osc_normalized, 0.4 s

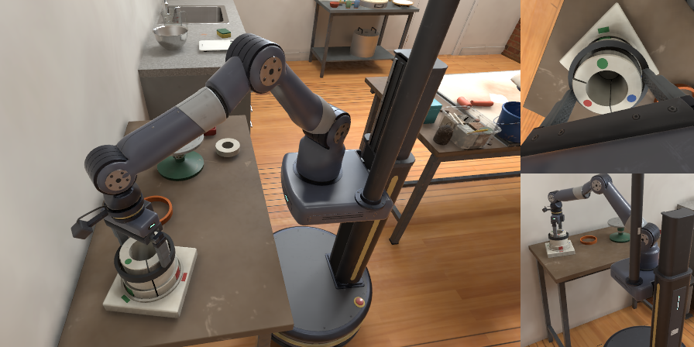R 548 326 127, -4 4 -100, 82 -56 -5, 110. Base. Camera 357 750 700, -11 -75 -65, -99 12 3

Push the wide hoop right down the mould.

[0.011, 0.011, 0.265, -0.002, 0.003, 0.000, -1.00, 0.000, 0.000, 0.000]
